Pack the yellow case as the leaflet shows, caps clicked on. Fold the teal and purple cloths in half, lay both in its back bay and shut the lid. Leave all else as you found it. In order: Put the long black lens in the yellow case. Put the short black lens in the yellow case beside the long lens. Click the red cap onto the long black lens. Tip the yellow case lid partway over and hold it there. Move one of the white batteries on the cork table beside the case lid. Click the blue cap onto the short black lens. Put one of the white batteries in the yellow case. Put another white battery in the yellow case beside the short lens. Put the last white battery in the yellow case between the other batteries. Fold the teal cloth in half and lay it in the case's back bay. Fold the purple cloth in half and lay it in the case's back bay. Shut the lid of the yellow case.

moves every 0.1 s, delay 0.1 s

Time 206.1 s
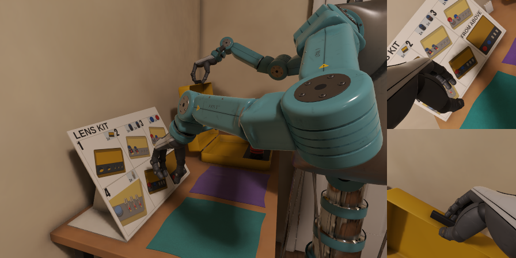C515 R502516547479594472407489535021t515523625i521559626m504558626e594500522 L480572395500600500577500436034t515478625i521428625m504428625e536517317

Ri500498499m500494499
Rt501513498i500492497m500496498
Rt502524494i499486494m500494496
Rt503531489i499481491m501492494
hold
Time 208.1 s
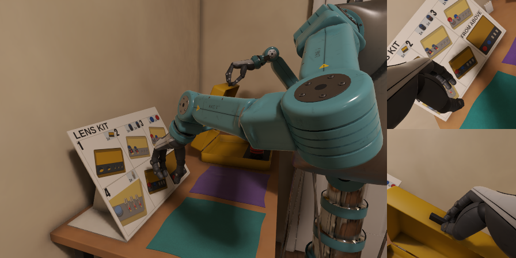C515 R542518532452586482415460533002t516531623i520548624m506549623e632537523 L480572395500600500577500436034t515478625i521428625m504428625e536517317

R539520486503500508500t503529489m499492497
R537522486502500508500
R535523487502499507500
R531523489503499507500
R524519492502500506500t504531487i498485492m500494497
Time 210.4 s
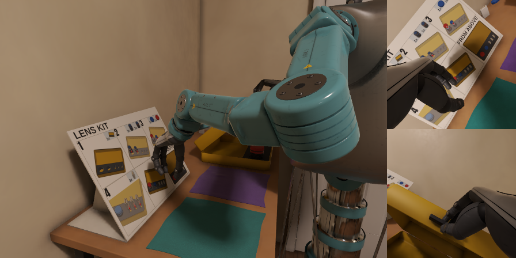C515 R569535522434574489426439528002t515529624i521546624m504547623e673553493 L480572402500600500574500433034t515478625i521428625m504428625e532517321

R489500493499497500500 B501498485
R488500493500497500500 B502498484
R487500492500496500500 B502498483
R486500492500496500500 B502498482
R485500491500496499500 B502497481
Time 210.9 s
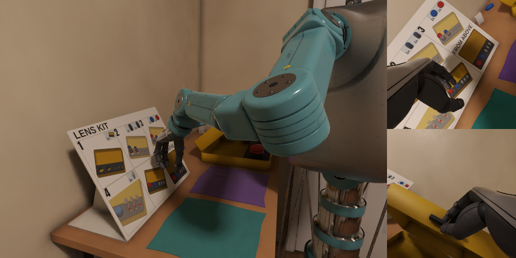C515 R570535522434574489426439528002t515529624i521546624m504547623e673553494 L479572412500600500570500428034t515478625i521428625m504428625e527517328

R484500491499496499500 B502497480
R484500491499496500500t506532487 B502497479
R484500490500495500500 B502497478
R484500490500495500500 B502497478
R483500490499495500500e483502502 B502497478
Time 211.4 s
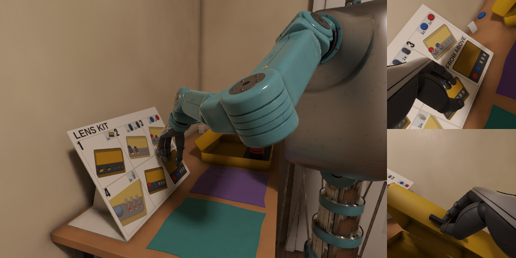C515 R570535522434574488426439528002t515529624i521546624m504547623e672554494 L480572427500600500563500422034t515478625i521428625m504428625e519517339

R483500489500495499500 B502497477
R482500489500495499500 B502497476
R482500489499495500500 B503497476
R482500489499495500500 B503497476
R482500489500495500500 B502497476
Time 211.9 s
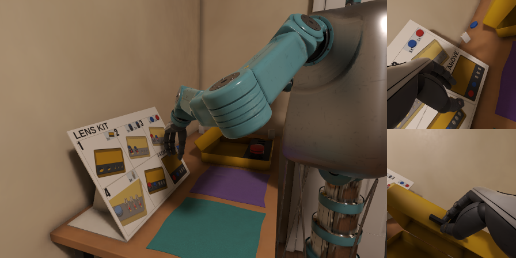C515 R570535522434574488426439528002t515529624i521546624m504547623e671555493 L482572441500600500555500417034t515478625i521428625m504428625e512517350

R482500490500496500500 B502497477
R483500490500496500500 B502497477
R482500490499495499500 B502497477
R483500490499495499500t507532486m501496499 B502497477
R483500490500495500500 B502497477
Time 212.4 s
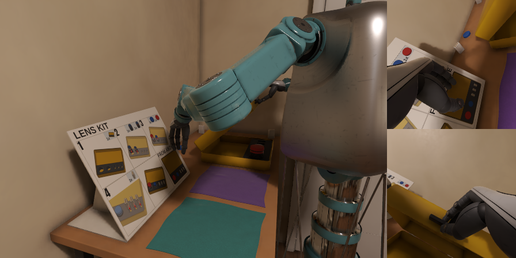C515 R570535522435575488426439528002t516529624i521546624m504547623e670555492 L485572455500600500547500412034t515478625i521428625m504428625e507517362

R483500490500495500500 B502497478
R484499490499496500500 B503497479
R485499490499496500500e485500500 B502498479
R485500491500496500500 B502498480
R486500491500496500500 B502497481
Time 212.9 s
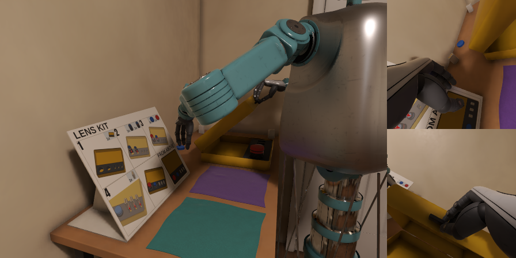C515 R570535522434574489426439529002t516529624i521546624m505547623e670555490 L488572467500600500541500409034t515478625i521428625m504428625e504517371

R487500492499496500500 B502497482
R488499493499496500500 B502498484
R488499493500497499500 B501498485
R489499494500497499500 B501498485
R491500494499497500500 B501498486
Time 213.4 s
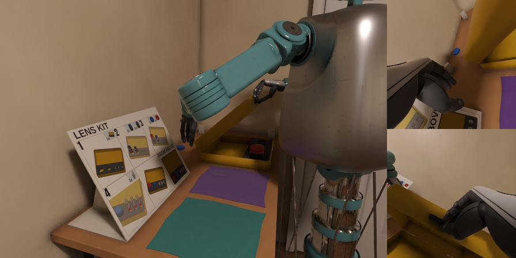C515 R570535522435575489426439528002t516530624i521546624m505547623e669554489 L492572476500600500535500406034t515478625i521428625m504428625e502517380

R492500495499497500500 B501499488
R493499496 B501499490
R493499496500498500500 B501499491
R495499497499498500500i498484491m499497499 B501499492
R496500498499498500500 B501499494
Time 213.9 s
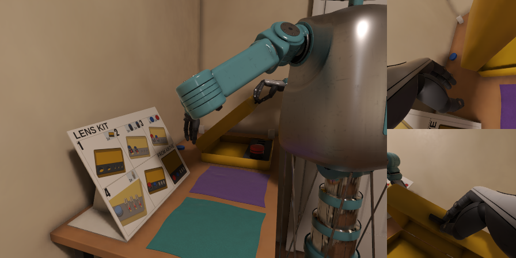C515 R570536522434575489426439528002t516530624i521546624m505547623e669554489 L495572482500600500530500405034t515478625i521428625m504428625e500517386

R497500499 B501499496
R499500500i499486493 B500500497
R500500501
hold
hold
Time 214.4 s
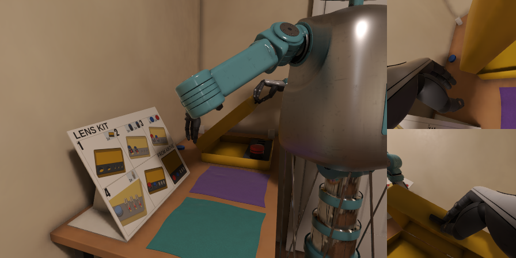C515 R570535522434574489426439528002t516530624i520546624m504548623e669554488 L496572484500600500529500404034t515478625i521428625m504428625e500517388

hold
R500500500500500500500 L494503509499498502500t500497500i500501500m500501500
L487506519498495504500t501493499i500504500m500502500
L479509530497492506500t500499500i500501500m500501500
L474511536496490507500t500502500
L471512540496489508500
